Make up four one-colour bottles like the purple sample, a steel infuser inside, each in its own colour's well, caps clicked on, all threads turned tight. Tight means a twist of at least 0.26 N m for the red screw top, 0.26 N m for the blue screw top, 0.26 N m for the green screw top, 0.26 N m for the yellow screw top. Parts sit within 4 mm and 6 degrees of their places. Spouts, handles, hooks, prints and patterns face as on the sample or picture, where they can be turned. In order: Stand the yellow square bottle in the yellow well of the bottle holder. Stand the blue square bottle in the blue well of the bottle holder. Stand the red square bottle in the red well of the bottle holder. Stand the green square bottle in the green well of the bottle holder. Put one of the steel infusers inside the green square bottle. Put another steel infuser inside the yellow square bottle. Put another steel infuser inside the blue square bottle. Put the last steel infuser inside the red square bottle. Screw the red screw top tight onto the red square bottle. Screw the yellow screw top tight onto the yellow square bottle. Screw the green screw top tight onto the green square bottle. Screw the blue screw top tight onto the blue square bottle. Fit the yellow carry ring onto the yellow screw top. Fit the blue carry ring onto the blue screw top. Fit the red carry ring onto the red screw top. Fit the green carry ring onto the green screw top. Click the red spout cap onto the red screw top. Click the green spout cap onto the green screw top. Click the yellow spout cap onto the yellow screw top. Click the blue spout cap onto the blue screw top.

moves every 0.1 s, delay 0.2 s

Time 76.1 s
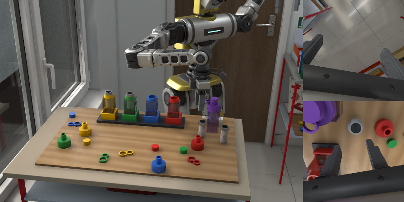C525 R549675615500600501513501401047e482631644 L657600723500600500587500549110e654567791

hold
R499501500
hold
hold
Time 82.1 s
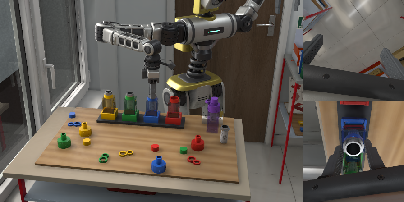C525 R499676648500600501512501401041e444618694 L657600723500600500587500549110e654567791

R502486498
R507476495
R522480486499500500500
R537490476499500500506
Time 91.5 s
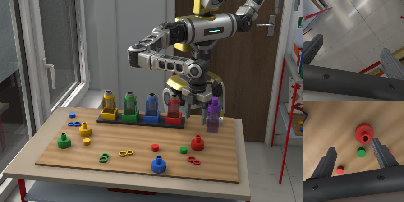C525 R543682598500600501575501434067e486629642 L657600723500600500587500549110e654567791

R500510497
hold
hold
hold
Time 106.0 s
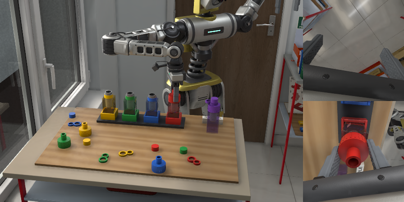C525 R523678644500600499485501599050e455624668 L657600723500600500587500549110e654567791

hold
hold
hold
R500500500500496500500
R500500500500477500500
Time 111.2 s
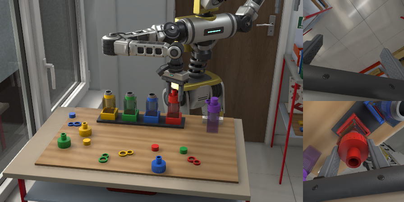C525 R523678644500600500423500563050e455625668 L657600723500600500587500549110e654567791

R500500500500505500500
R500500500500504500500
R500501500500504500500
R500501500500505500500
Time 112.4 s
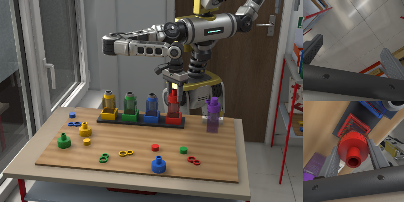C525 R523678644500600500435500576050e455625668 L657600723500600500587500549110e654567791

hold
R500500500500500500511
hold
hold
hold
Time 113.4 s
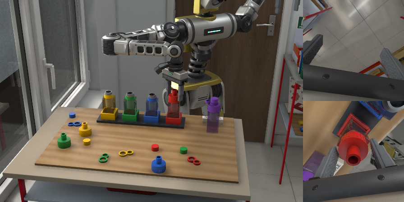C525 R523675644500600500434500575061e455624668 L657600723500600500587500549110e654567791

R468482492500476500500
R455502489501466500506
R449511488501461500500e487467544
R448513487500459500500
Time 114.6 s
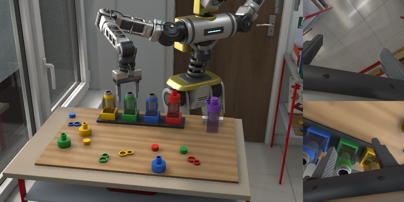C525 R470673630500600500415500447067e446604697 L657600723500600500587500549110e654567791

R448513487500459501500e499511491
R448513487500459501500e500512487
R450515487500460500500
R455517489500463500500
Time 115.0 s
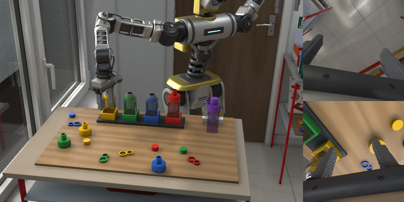C525 R451678625501600500454500411067e446608695 L657600723500600500587500549110e654567791

R470521492500475501500
R485522496499487501500
R496514498
hold
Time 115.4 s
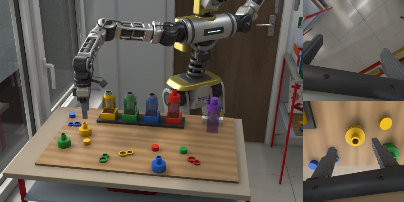C525 R429686620500600500509500400067e446613687 L657600723500600500587500549110e654567791

hold
R500500500
R500502500500499500500
R500510500
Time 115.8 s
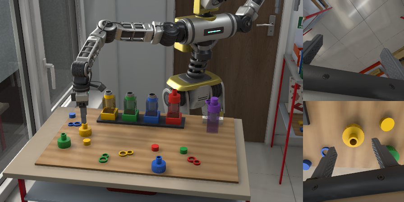C525 R428690619500600500514500401067e447614686 L657600723500600500587500549110e654567791

R501519500501500500500
R501527500
R500531500
R500527500
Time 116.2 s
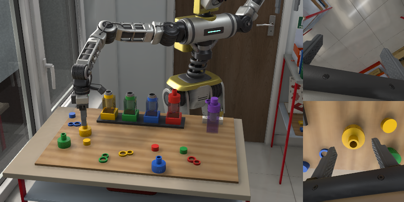C525 R428694619500600500514500401067e447615685 L657600723500600500587500549110e654567791

R500520501
R500510501
R500503500
hold
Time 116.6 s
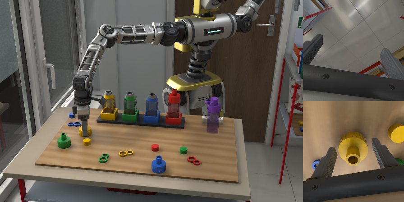C525 R428705619500600500514500401067e448618681 L657600723500600500587500549110e654567791

R500500500500500500477
hold
hold
hold
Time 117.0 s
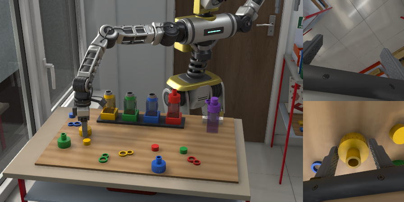C525 R428706619500600500514500401050e449619680 L657600723500600500587500549110e654567791

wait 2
R500486500
R501471500500499500500
R502458504500496500500
R506451508500492500500e494486525
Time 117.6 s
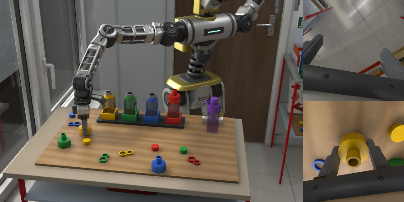C525 R428702619500600500514500401050e448618681 L657600723500600500587500549110e654567791

R510451516500484500500e494484531
R515456524500476499500e495483535
R520463532501468499500e497482539
R524469536501463499500e499485542
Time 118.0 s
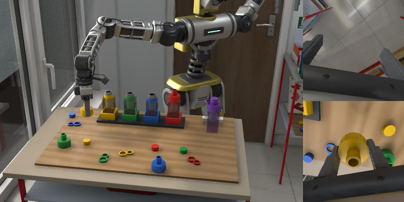C525 R431682624499600500532500405050e446611691 L657600723500600500587500549110e654567791

R527473539500460499500
R527475540500459499500
R527477540501459500500
R525481537501462499500
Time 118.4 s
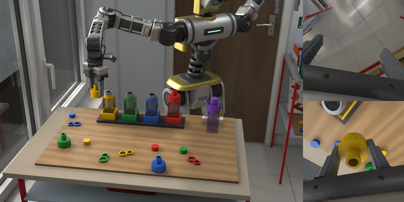C525 R441668640499600499577500436050e445605710 L657600723500600500587500549110e654567791

R518496526501473499500
R509510514501485499500
R504512505501493499500
R502506501
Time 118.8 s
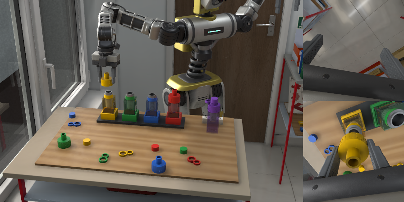C525 R450663654499600500598501478050e447602725 L657600723500600500587500549110e654567791

hold
hold
hold
R500509500
R499517500500500501500
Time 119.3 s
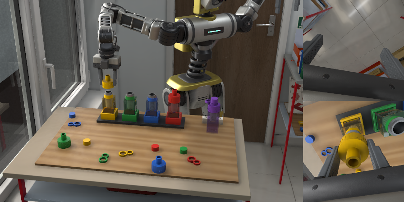C525 R450666655500600500598500482050e447603726 L657600723500600500587500549110e654567791

R499520500
R500519500e498506499
R501515500e498507499
R500511500
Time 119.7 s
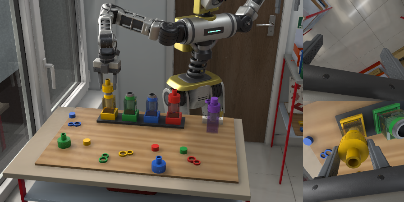C525 R450671655499600500598501482050e447603725 L657600723500600500587500549110e654567791

hold
hold
hold
R500502500500524500500
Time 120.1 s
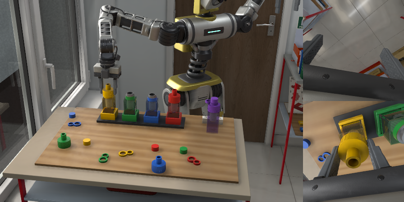C525 R450676655499600500598501482050e446605725 L657600723500600500587500549110e654567791

R500502500500549500500
R500502500500559500500e501493498
R500502500500560500500
R500502500499560500500
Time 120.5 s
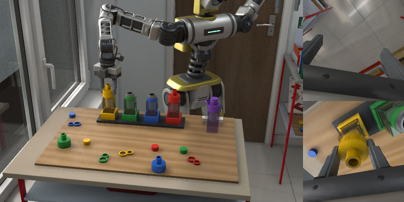C525 R450676655499600500586501449050e447604724 L657600723500600500587500549110e654567791

R500502500499560500500e502493498
R500502499500560500500
R499502499500560500500
R500502500499560501500e503492498
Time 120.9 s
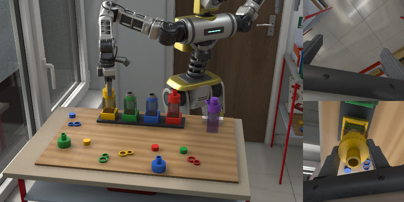C525 R450676655500600500527500404050e447600724 L657600723500600500587500549110e654567791

R500502500499560501500
R499502500500560501500
R499502500500560500500
R499502500499560501500e504489496
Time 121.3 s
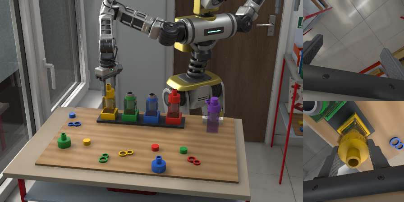C525 R450677655500600500434500425050e448597722 L657600723500600500587500549110e654567791

R500502500500560501500
R500502499500560501500
R500502500500560501500e505488493
R499502500500560501500
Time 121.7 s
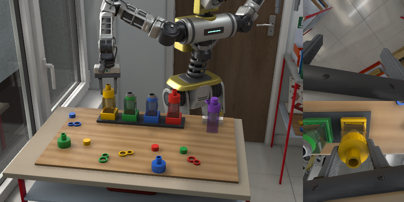C525 R450677655500600500400500504050e450592720 L657600723500600500587500549110e654567791

R499502500500560501500
R499502500500560501500
R500502500500560501500e507486489
R500502500500560500500
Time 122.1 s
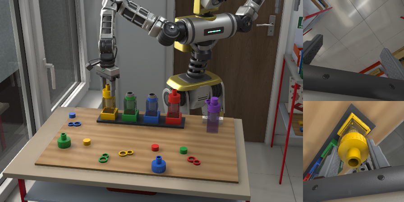C525 R450677655500600500431500572050e453586717 L657600723500600500587500549110e654567791

R500502500500560500500
R500502500501560500500
R500502500501560500500e512485483
R500502500500560500500
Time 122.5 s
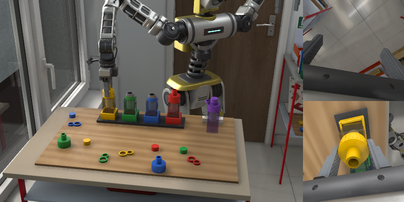C525 R450677655500600499523501597050e457579713 L657600723500600500587500549110e654567791

R500502500500556500500
R500502500501535500500
R500501500501513500500
hold
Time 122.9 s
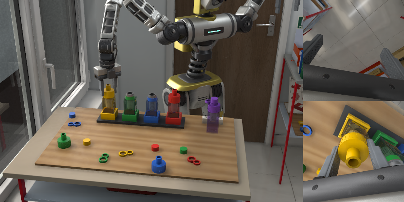C525 R450677655500600499589501546050e462573706 L657600723500600500587500549110e654567791

hold
R500501500500500500510
R500500500500497500500
R500500500501477500500e492508509
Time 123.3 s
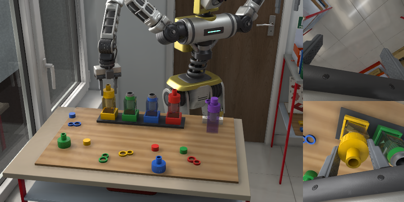C525 R450677655500600500593500536050e463572705 L657600723500600500587500549110e654567791

R500500500501455500500
R500500500500445500500
R500500500500444500500
R500500500500443500500e488516514
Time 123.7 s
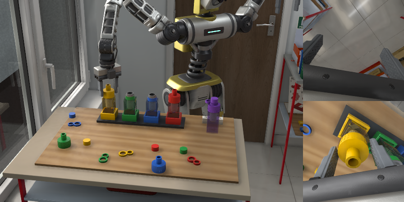C525 R450677655500600500576500565060e460575708 L657600723500600500587500549110e654567791

R500500499500443500500
R500500500501443500500
R500500500501444500500e491516510
R500500500500444500500
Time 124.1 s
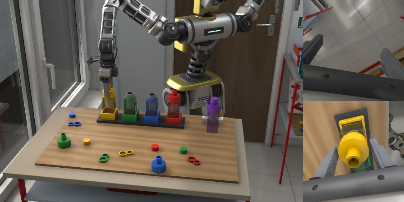C525 R450677655500600500502500600060e455581714 L657600723500600500587500549110e654567791

R499500500500443500500
R500500500500443500500
R500500500500443500500e494514507
R500500500501443500500
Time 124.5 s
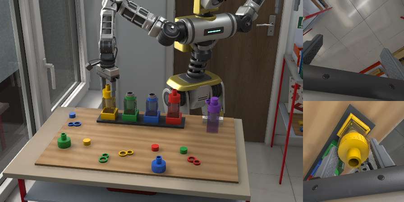C525 R450677655499600500426500568060e452587718 L657600723500600500587500549110e654567791

R500500500501443500500
R500500500500444500500e496512505
R500500500500443500500
R500500500500443499500
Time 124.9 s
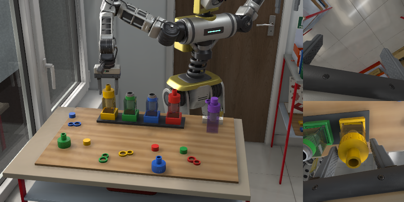C525 R450677655499600500401499489060e450592720 L657600723500600500587500549110e654567791

R500500500501443500500e496512503
R500500500501443500500
R500500500501443500500
R500500500500444500500
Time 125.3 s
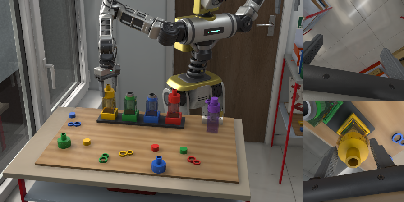C525 R450677655499600500442500418060e448597722 L657600723500600500587500549110e654567791

R500501500500444499500e497511503
R500500500501443500500
R500500500500443500500
R501500500500443500500e499507502
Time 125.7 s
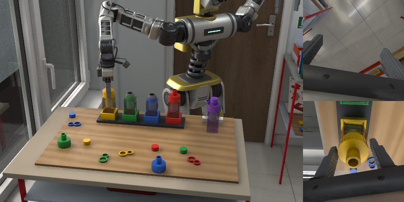C525 R450677655500600500522500403060e447601724 L657600723500600500587500549110e654567791

R500500500501447500484
R500500500501466500500
hold
R500500500
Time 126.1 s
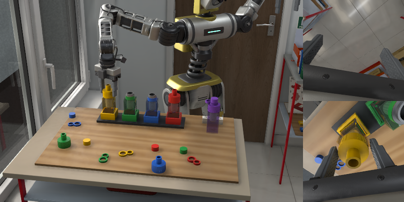C525 R450677655499600500587501451051e446604724 L657600723500600500587500549110e654567791

hold
R500500500500500500500
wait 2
R500500500500524500500e500500500
R500501500499548500500
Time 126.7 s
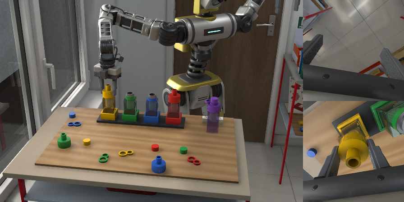C525 R450677655499600500592501460050e446604724 L657600723500600500587500549110e654567791

R500501500499557500500
R500501500500558500500e501493498
R500501499500558500500
R500501499499558500500
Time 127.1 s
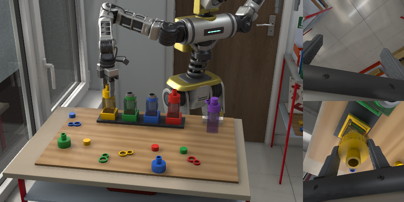C525 R450677655500600500548500412050e447602724 L657600723500600500587500549110e654567791

R500501500499558501500e502494498
R500501500500558501500
R499501500499558501500
R499501500499558501500
